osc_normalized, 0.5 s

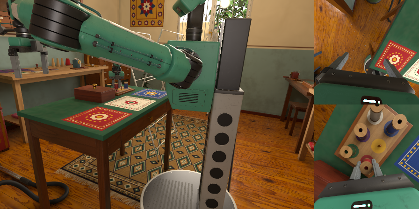R 628 -401 841, 13 -21 -97, -84 -54 0, 32. L 618 352 1040, 0 0 -100, 0 -100 0, 110. Base. Camera 26 936 1148, 19 -94 -29, -98 -21 4

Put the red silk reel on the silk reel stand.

[0.002, 0.002, -0.073, 0.000, 0.000, 0.000, 0.52, 0.000, 0.000, 0.000, 0.000, 0.000, 0.000, -1.00, 0.000, 0.000, 0.000]
